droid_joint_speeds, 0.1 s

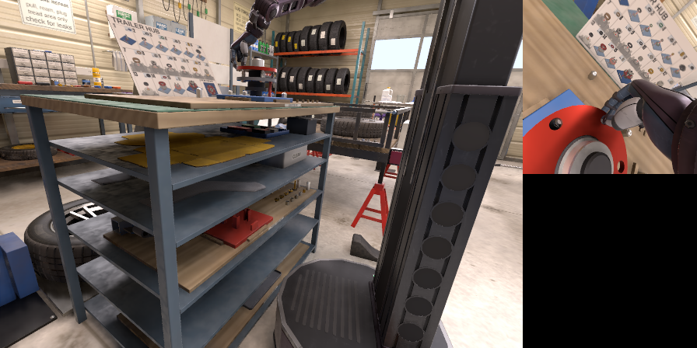R joints 78 49 -108 107 37 -60 86, 505 -176 983, -7 0 -100, 99 -11 -7, 1, tips 12 32 105, 19 46 105, 5 46 105, -9 36 47, -18 35 43. Torso joints 823. Base. Camera 131 707 891, 28 -91 -30, -95 -31 5

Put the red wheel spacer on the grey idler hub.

[-0.08, 0.01, 0.09, 0.02, -0.02, -0.26, 0.34, 1.00, 0.000, 0.000, 0.000, 0.000, 0.000, 0.000, 0.000, 0.000, 0.000, 0.000, 0.000, 0.000, 0.000, 0.000, 0.000, 0.000, 0.000, 0.000, 0.00]
